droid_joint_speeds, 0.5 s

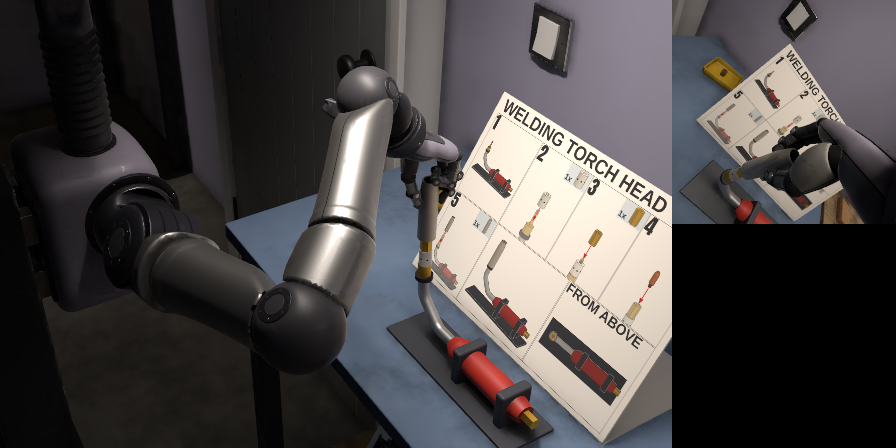R joints 148 78 65 127 90 83 -133, 417 -223 234, 2 -2 -100, 100 1 2, 18, tips 12 24 104, 20 54 105, 5 55 105, -8 35 48. Torso joints 766. Base. Camera -165 -1022 894, 40 71 -58, 87 -49 -1

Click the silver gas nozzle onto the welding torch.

[-0.03, 0.04, -0.03, 0.06, -0.06, -0.04, 0.02, 0.96, 0.000, 0.000, 0.000, 0.000, 0.000, 0.000, 0.000, 0.000, 0.000, 0.000, 0.000, 0.000, 0.000, 0.000, 0.000, 0.000]
